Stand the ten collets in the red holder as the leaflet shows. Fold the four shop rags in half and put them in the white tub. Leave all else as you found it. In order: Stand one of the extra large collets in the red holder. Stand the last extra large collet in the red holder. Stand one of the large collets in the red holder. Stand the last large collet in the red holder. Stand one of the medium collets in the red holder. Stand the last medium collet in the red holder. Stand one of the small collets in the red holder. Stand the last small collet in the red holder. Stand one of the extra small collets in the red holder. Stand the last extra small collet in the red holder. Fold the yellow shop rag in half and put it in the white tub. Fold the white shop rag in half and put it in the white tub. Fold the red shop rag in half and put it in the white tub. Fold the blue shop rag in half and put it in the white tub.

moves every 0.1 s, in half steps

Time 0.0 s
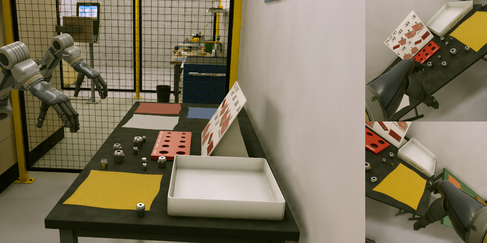C515 R411577526500600500599500483096t515488623i521606624m504606625r487607622l472604602e343573570 L409576637500600500401500517096t515512623i521394624m504394625r487393622l472396602e339573684

R497498497 L497498497
B503500501
R499500498 B512501504
B524501508
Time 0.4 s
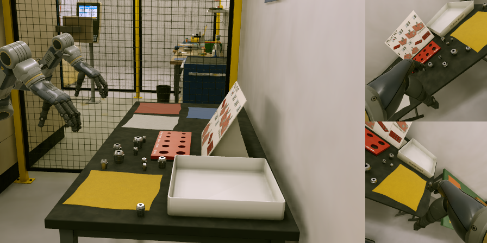C515 R413576527500600500599500484096t515488623i521606624m504606625r487607622l472604602e345573570 L410576637500600500401500516096t515512623i521394624m504394625r487393622l472396602e341573684

L506502500 B535502511
R507504498 B543502514
B549503516
B552503517
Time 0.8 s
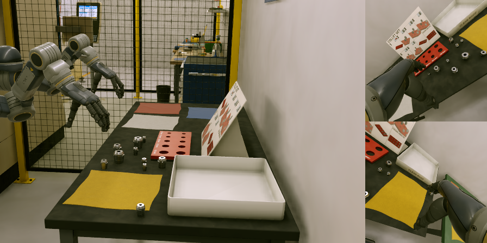C515 R436577530500600500599500488096t515488623i521606624m504606625r487607622l472604602e363573570 L428576640500600500401500512096t515512623i521394624m504394625r487393622l472396602e354573684

B553503516
B550502516
B544502515
B537502512
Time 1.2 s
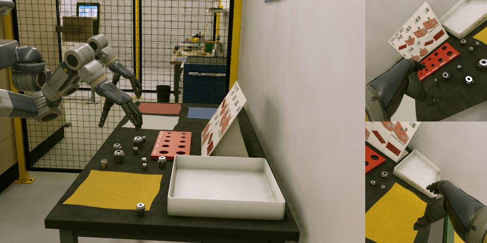C515 R458577535499600500600501493096t515488623i521606624m504606625r487607622l472604602e384573571 L445577644499600500400499507096t515512623i521394624m504394625r487393622l472396602e369573684

L492496498 B527502508
B515501505
hold
hold
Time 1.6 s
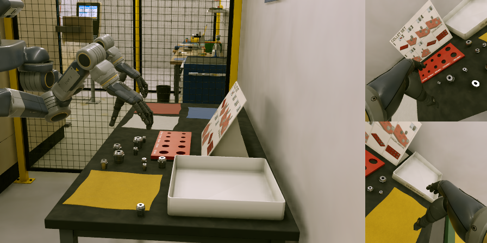C515 R464577536500600500600500494096t515488623i521606624m504606625r487607622l472604602e392573572 L450576646500600500400500506096t515512623i521394624m504394625r487393622l472396602e375573685

hold
hold
hold
hold
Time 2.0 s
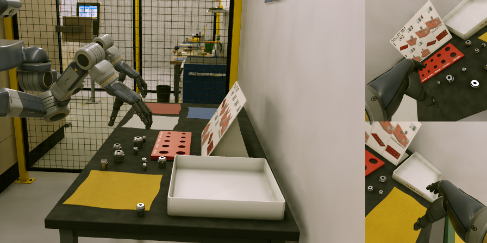C515 R464577536500600500600500494096t515488623i521606624m504606625r487607622l472604602e392573572 L450576646500600500400500506096t515512623i521394624m504394625r487393622l472396602e375573685

hold
hold
hold
hold
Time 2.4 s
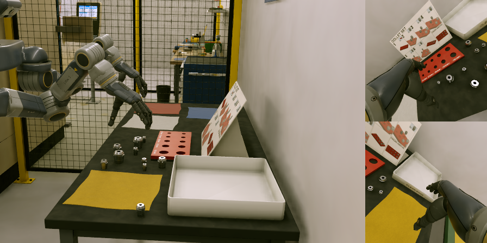C515 R463577536500600500600500494096t515488623i521606624m504606625r487607622l472604602e392573572 L449576646500600500400500506096t515512623i521394624m504394625r487393622l472396602e375573685

hold
Li501500500r500505501
Lm501500500r500528499l501515506
Li502500500m502500500r501560477l505546502
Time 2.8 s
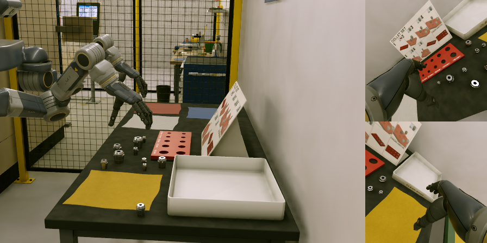C515 R464577536500600500600500494096t515488623i521606624m504606625r487607622l472604602e392573572 L449576646500600500400500506096t515512623i522394624m505394625r487412622l473405606e375573685

Lr502559452l507563478
Lr504534448l506547454
Lr502508467l504519457
Ll500501478
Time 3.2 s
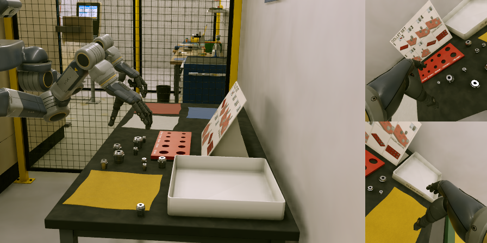C515 R464577536500600500600500494096t515488623i521606624m504606625r487607622l472604602e392573572 L449576646500600500400500506096t515512623i523394624m506394625r490460568l479462563e375573685

Ll501500496
R494500492 L499500498t500494501i501510501m500507500r500500499l501500498
R487500478500502500500 L502506494500502500500t500488501i501515501m500512500
R478500459500504500500 L505514489500506500500t500488501i500514500m500512500l500499498
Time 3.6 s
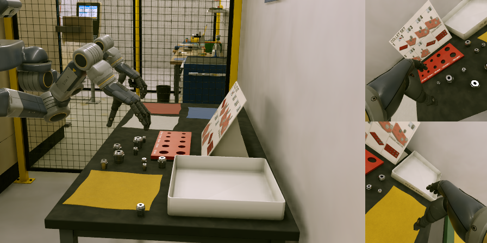C515 R463577534500600500600500494096t515488623i521606624m504606625r487607622l472604602e392573572 L450577646500600500400500506089t515506624i524404626m506400625r490460566l479461561e375574685

R468500441500506500500 L508522486500508500500t500487500i500510500m500512500
R463502430500508500500 L509528482500510500500t500495500m500505500
R463502425500508500500e519478493 L509530482501510498500t500494500m500505500
R460502427500508500500e512464501 L509530482501510498500m500501500
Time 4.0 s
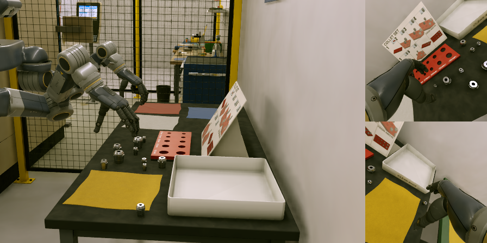C515 R455578518500600500599500488096t515488623i521606624m504606625r487607622l472604602e396572570 L453584642500600500401500514068t515495624i524414626m506411625r490460566l479461560e376579683

R460500427500508500500e520464495 L509528484500510500500t500488500i500505500m500505500r500500498l500500498
R463500425500508500500e525458490 L511528484500510500500t500498500i500501500m500501500r500500499l500500499
R463502425500508500500e529458485 L511528484500510500500t500501500i500499500m500502500
R460502427500506500500e537470477 L509530482500510500500r500500501l500500501
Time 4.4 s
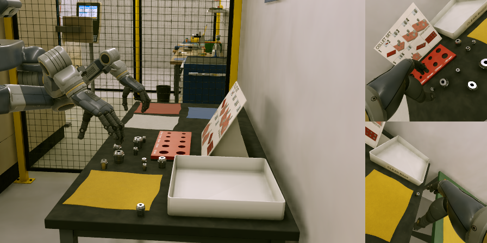C515 R446578502500600500598500482096t515488623i521606624m504606625r487607622l472604602e401563568 L455591639499600500402500522062t515491624i524415626m506413625r490460565l479461559e377583681

R460502427499508502500e542470468 L509530484501510498500
R463500425499508502500e538454469 L508532486501510498500
R461502425498508499500e536450466 L507532489500510500500
R460502427498508499500e541462457 L505532491500510500500
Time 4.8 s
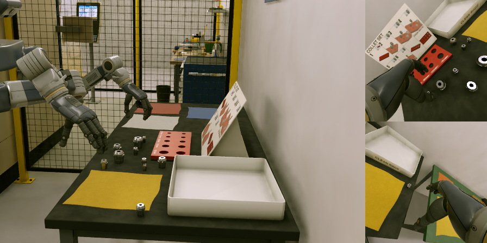C515 R438579486500600500597500476096t515488623i521606624m504606625r487607622l472604602e410553561 L457598636500600500404500530064t515492624i524414626m506414625r490460566l478461560e377588679

R460502427500508500500e548468441 L503532490500510500500
R463500425500508500500e548470432 L502532492501510498500
R463502425500508500500e538458436 L502534492501510498500
R464502428500506500500e529444440 L501532496500508500500
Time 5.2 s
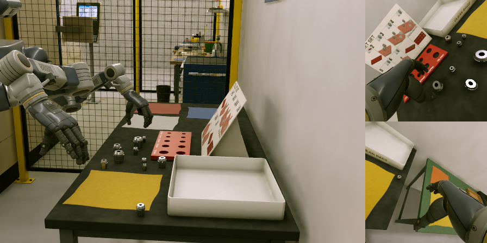C515 R430579470500600500595500470096t515488623i521606624m504606625r487607622l472604602e420545547 L458606635500600500407500537064t515492624i524414626m506414625r490460566l478461560e375592677

R464502434500506500500e525454439 L499532498500508500500
R468500443498506499500 L498526499500508500500
R477500456498506499500 L498520499500506500500
R485500471 L498512499
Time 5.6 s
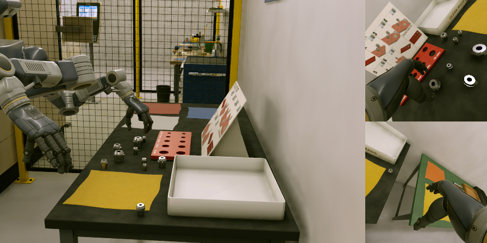C515 R425579459500600500594500466096t515488623i521606624m504606625r487607622l472604602e425538534 L459611635500600500409500541064t515492624i524414626m506414625r490460566l478461560e373596676

hold
hold
R498500499
hold
hold
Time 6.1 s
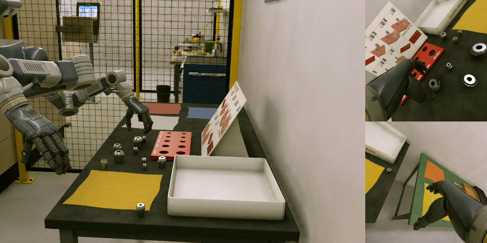C515 R424579458500600500594500466096t515488623i521606624m504606625r487607622l472604602e426538533 L459612635500600500409500541064t515492624i524414626m506414625r490460566l478461560e373596675

hold
R497500497 L497498497
R495498496
L497498497
hold
R498500499
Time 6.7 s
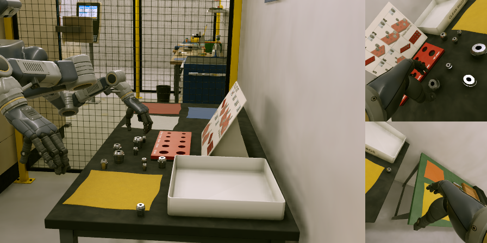C515 R424579458500600500594500466096t515488623i521606624m504606625r487607622l472604602e426537532 L458612635500600500409500541064t515492624i524414626m506414625r490460566l478461560e373596675

hold
L498510499
L498524499502502501500
L498532499
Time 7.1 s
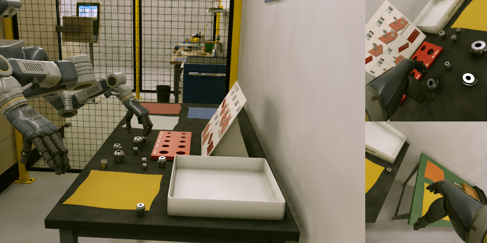C515 R424579458500600500594500466096t515488623i521606624m504606625r487607622l472604602e426537532 L458615635499600500409499542064t515492624i524414626m506414625r490460566l478461560e372598675

L500534500e486516492
L500534500e486514492
L498532499e488516490
L498520499
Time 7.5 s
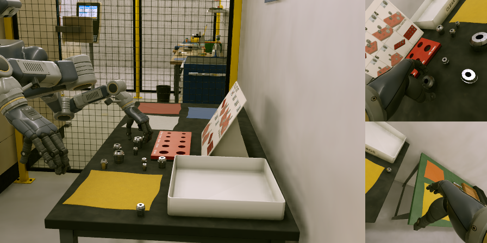C515 R424579458500600500594500466096t515488623i521606624m504606625r487607622l472604602e426537532 L458623635499600500409499542064t515492624i524414626m506414625r490460566l478461560e369601672

L498508499
hold
hold
Lt500497500i500502500m501503500
Lt500495500i500504500m501505500
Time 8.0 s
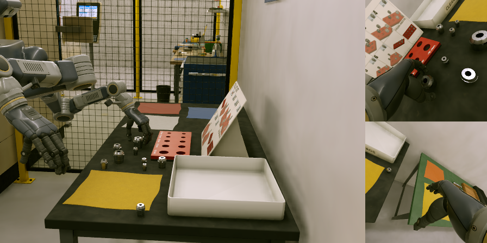C515 R424579458500600500594500466096t515488623i521606624m504606625r487607622l472604602e426537532 L458623635500600500409499542061t515491624i524415626m506415625r490460566l478461560e369602672

Lt500495500i500505500m500505500
Lt500495500i500505500m500505500
Lt500496500i500505500m500505500
Lt500496500i500505500m500505500
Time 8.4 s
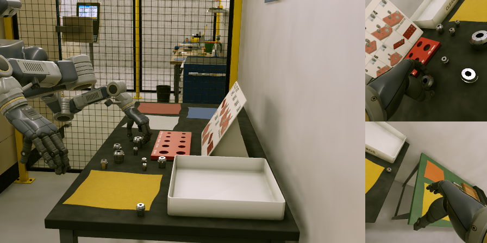C515 R424579458500600500594500466096t515488623i521606624m504606625r487607622l472604602e426537532 L459623635500600500409499542049t515485624i524421626m507422625r490460566l478461560e369602672

Lt500496500i500505500m500505500
Lt500496500i500505500m500505500
Lt500496500i500506500m500505500
Lt500496500i500506500m500505500
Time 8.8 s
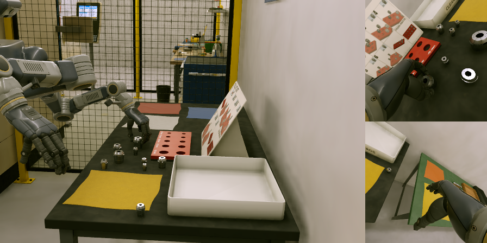C515 R424579458500600500594500466096t515488623i521606624m504606625r487607622l472604602e426537532 L459623635500600500409499542039t515481624i524428626m506427626r490460566l478461560e369602672

Lt500496500i500506500m500501500
Lt500496500i500501500
Lt500499500
Lt500494499i499505499m500505499r500500499l501500499
Lt501486497i499510498m500509497r500500497l501500497
Lt502479495i498514497m499513496
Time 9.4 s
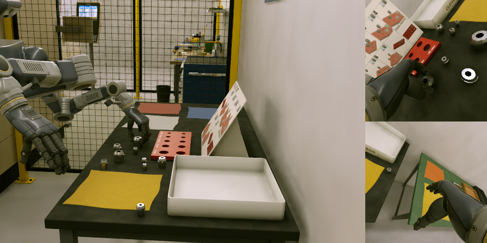C515 R424579458500600500594500466096t515488623i521606624m504606625r487607622l472604602e426537532 L459623635500600500409499542033t515478624i524430626m507429625r490460565l479461559e369602672

Lm499511496r500500497
Lt501484496i499510497m500509497r500500497l501500497
Lt501485497i499509498m500508498
Lr500500497
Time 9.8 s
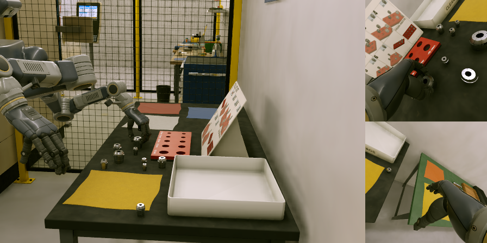C515 R424579458500600500594500466096t515488623i521606624m504606625r487607622l472604602e426537532 L459623635500600500409499542032t515478624i524432625m506430625r490460561l479461556e369602672

Lr500500497l500500498
hold
L498486499
L498472499501502498500r500499498l500499498
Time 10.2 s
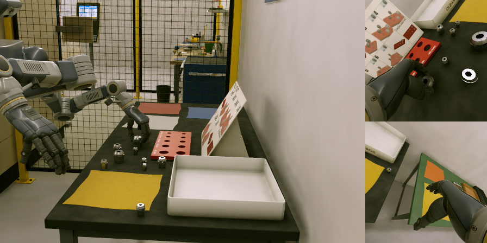C515 R424579458500600500594500466096t515488623i521606624m504606625r487607622l472604602e426537532 L459622635500600500409500542032t515478625i524432626m506430625r491460558l479461553e369601672

L499452498t501482495i499510497
L500436494500502500500t501480495i499511497m500509497
L513438483500504500500t502478494i498512497m500510497r499498499l500499499
L529454471e552462514
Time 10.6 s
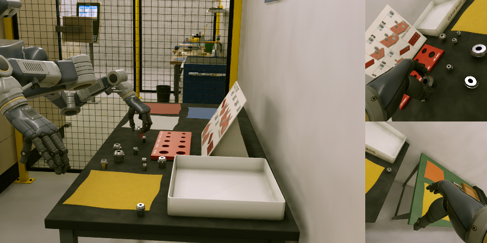C515 R424579458500600500594500466096t515488623i521606624m504606625r487607622l472604602e426537532 L460611634500600501410500544032t515478624i524432626m506430625r490459557l479459551e375596675

L540472461500502500500t502478494
L545486456500502500500r500498499l500499500
L546496455500504500500
L548498455
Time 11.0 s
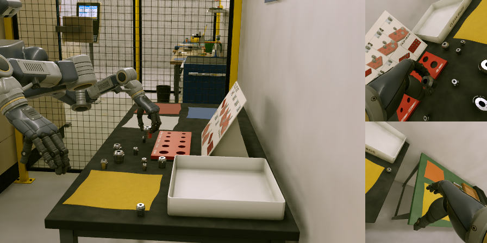C515 R424579458500600500594500466096t515488623i521606624m504606625r487607622l472604602e426538532 L471608623499600500411499546032t515478624i524432626m506430626r490457556l478458551e388590675

L548496453499502498500
L546496453499502498500
L546498455501502498500e551482479
L546500455501504498500e550482476
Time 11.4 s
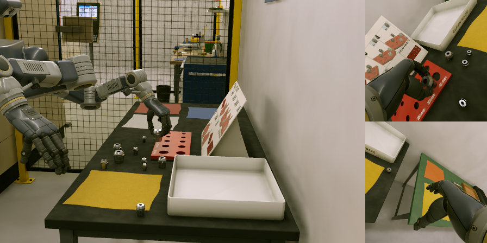C515 R424579458500600500594500466096t515488623i521606624m504606625r487607622l472604602e426537532 L482608613500600500412500548032t515477624i524432626m506430626r490457556l478458551e400587670

L537512463e538494475
L526526472e522506479
L513530485
L502524494500502500500
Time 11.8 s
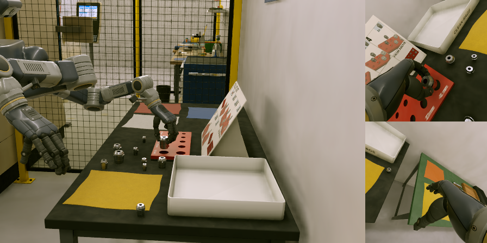C515 R424579458500600500594500466096t515488623i521606624m504606625r487607622l472604602e426537532 L488614608500600500413500549032t515477624i524432626m506430626r490457556l478458551e406587666

L498514499
hold
L498498499501500498500
hold
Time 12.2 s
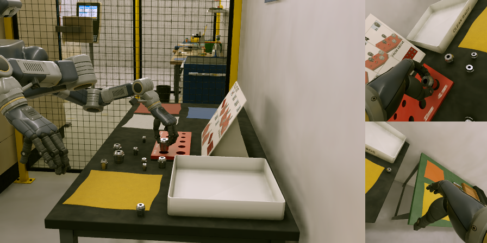C515 R424579458500600500594500466096t515488623i521606624m504606625r487607622l472604602e426537532 L488616608501600500413500550032t515477624i524432626m506430626r490457556l478458551e405589665

hold
L496498499
L496500499
L496504499
L497506497
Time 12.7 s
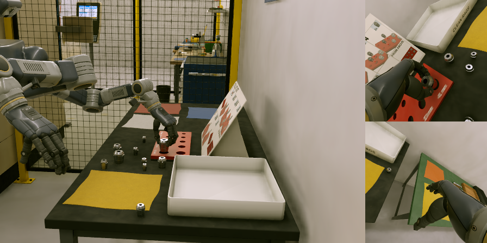C515 R424579458500600500594500466096t515488623i521606624m504606625r487607622l472604602e426537532 L488616609501600500413500550032t515477624i524432626m506430626r490457556l478458551e405589665

L497506497
L498506499
L498508499
L498508499
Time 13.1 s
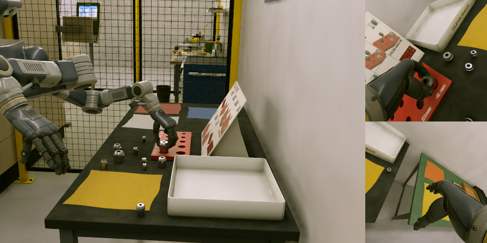C515 R424579458500600500594500466096t515488623i521606624m504606625r487607622l472604602e426537532 L488619608501600500413500550032t515477624i524432626m506430626r490457556l478458551e404591665

L498506499
L498506499
L498508499
L498506499
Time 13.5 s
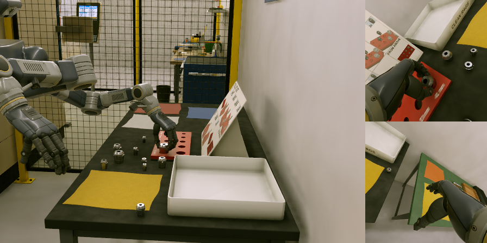C515 R424579458500600500594500466096t515488623i521606624m504606625r487607622l472604602e426537532 L488621608501600500413500550032t515477624i524432626m506430626r490457556l478458551e404592665

L496504499
L496504499
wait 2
L498498499500500500500
hold
L498498499
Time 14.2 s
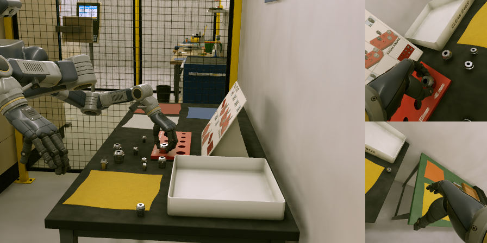C515 R424579458500600500594500466096t515488623i521606624m504606625r487607622l472604602e426537532 L488621608501600500413501550032t515477624i524432626m506430626r490457556l478458551e404592665

hold
L498496499
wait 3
L498498499t502483496i499510497m500509497
Lt501493499i500504499m500503499
Lt500501500i500499500m500499500
Lt500502500i500498500m500498500
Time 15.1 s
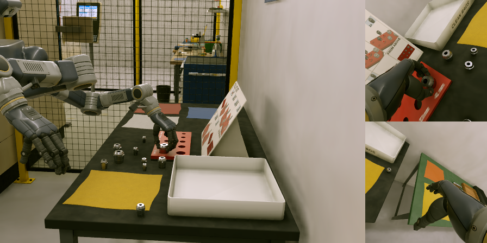C515 R424579458500600500594500466096t515488623i521606624m504606625r487607622l472604602e426537532 L488621608501600500413501550035t515479624i524430626m506429626r490457556l478458551e403592665

Lt500503500i499497500m500497500
Lt500504500i499496500m500496500
Lt500510500i500488500m500490500r500501502l500501501
Li500489500m500490500r500502506l501502505
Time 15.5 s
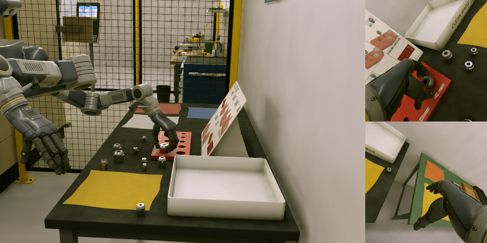C515 R424579458500600500594500466096t515488623i521606624m504606625r487607622l472604602e426537532 L488621609501600500413501550050t515486625i524422626m506421626r490457557l478459551e404592665

Lt500506500r500502504l500502504
Lr500502506l501502506
Lr500501505
Lr500501505l501500504
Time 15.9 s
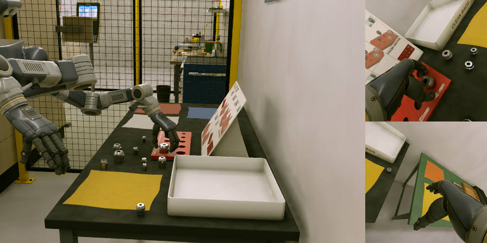C515 R424579458500600500594500466096t515488623i521606624m504606625r487607622l472604602e426537532 L488621608501600500413501550058t515490624i524417626m506416626r490460564l479461558e404592665

Lr500500502l500500502
Lr500500501
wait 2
L496486499
L495470496
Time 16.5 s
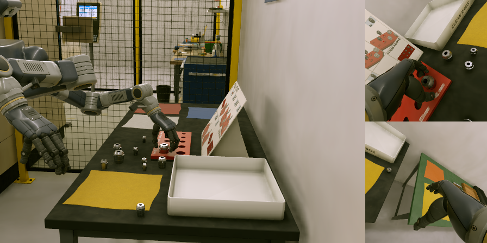C515 R424579458500600500594500466096t515488623i521606624m504606625r487607622l472604602e426537532 L488620609501600500413501550058t515490624i523417626m506416626r490460566l479461559e404592665

L485454494
L470446488499500502500
L449462482
L430484475e478506513
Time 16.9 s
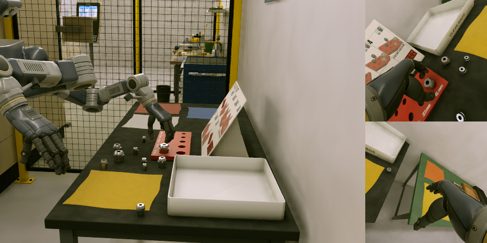C515 R424579458500600500594500466096t515488623i521606624m504606625r487607622l472604602e426537532 L481611606500600500413500550058t515490624i523417626m506416626r490460566l478461559e404589666

L423498472e474512511
L425500471e475514508
L425500471e478516504
L425498471e481514503
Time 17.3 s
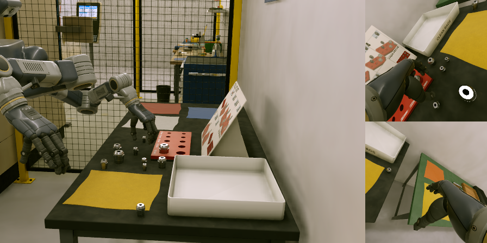C515 R424579458500600500594500466096t515488623i521606624m504606625r487607622l472604602e426537532 L465611600501600500413501550058t515490624i523417626m506416626r490460566l479461559e398593668

L424498473e483514502
L426500473e484512500
L432506475e484514498
L444514478e485516496
